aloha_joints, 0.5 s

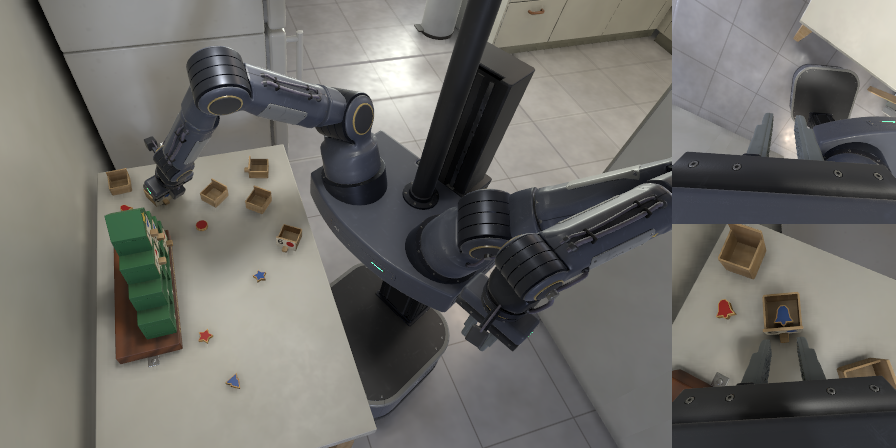R joints -7 56 -52 106 -26 10 90, 409 -491 66, 3 -49 -87, -100 -7 0, 30. L joints -46 -31 -42 130 -41 81 18, 236 324 294, 0 0 -100, 0 -100 0, 25. Torso joints 587. Base. Camera 661 361 1012, -45 -41 -80, -74 67 7
[-0.811, -0.538, -0.735, 2.262, -0.709, 1.408, 0.323, 0.23, -0.120, 0.972, -0.903, 1.846, -0.447, 0.168, 1.573, 0.27, 0.587, 0.000, 0.000, 0.000]

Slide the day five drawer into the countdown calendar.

[-0.811, -0.538, -0.736, 2.262, -0.709, 1.407, 0.322, 0.23, -0.123, 0.995, -0.913, 1.846, -0.423, 0.149, 1.568, 0.27, 0.587, 0.000, 0.000, 0.000]
